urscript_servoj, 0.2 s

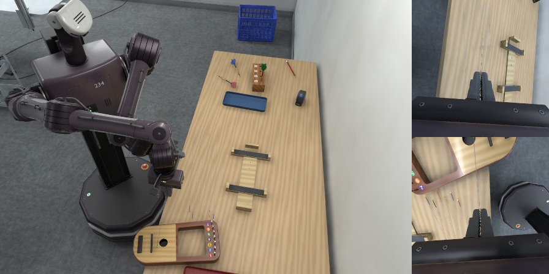R joints 114 -15 -122 52 -74 42 21, 558 72 929, 0 0 -100, -70 -71 0, 2. L joints 135 -8 -140 111 -75 30 143, 428 200 916, 7 69 -72, 54 57 61, 1. Torso joints 632. Camera 1104 -138 1879, -55 37 -75, 56 83 1
servoj([1.9979, -0.2648, -2.1317, 0.9025, -1.2925, 0.7272, 0.3623]) # right
rq_move(251) # right
servoj([2.3640, -0.1355, -2.4488, 1.9297, -1.3175, 0.5238, 2.4989]) # left
rq_move(252) # left
set_torso([0.632])

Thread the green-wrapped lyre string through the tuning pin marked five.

servoj([1.9990, -0.2649, -2.1315, 0.9029, -1.2941, 0.7286, 0.3615]) # right
rq_move(159) # right
rq_move(246) # left
